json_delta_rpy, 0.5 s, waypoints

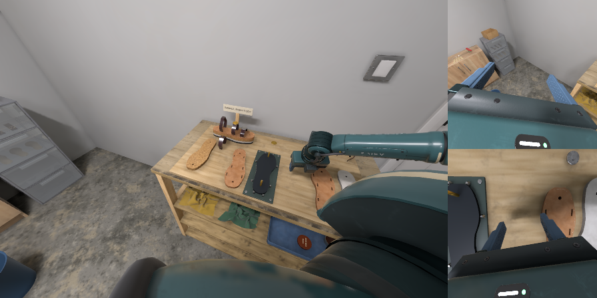R 346 -510 866, 25 -33 -91, -59 -80 14, 72. L 400 417 1234, 95 11 -29, -1 -92 -39, 110. Base. Head -26 40. Camera 106 -37 1324, 69 -33 -64, -43 -90 0

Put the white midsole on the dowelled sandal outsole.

{"right": {"position": {"x": -141.9, "y": -132.6, "z": 1.5}, "rotation": {"roll": 5.0, "pitch": -7.3, "yaw": -10.4}}, "left": {"position": {"x": -0.1, "y": -0.1, "z": 0.1}}, "base": {"forward": 0.0, "left": 0.1, "turn_left": 0.0}}
